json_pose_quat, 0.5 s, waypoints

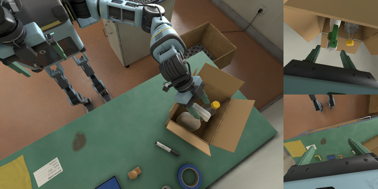R 364 32 428, 0 0 -100, 0 100 0, 110. L 730 438 277, 72 28 -64, -36 93 -1, 66. Camera 750 163 821, -32 18 -93, 51 86 -1
{"right": {"position": [0.364, 0.032, 0.428], "rotation": [0.001, 0.000, 1.000, 0.001], "gripper": 0.110}, "left": {"position": [0.730, 0.438, 0.277], "rotation": [0.421, -0.170, 0.888, 0.075], "gripper": 0.066}}

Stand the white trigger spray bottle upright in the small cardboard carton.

{"right": {"position": [0.364, 0.032, 0.427]}, "left": {"position": [0.658, 0.415, 0.345], "rotation": [0.417, -0.169, 0.890, 0.075]}}
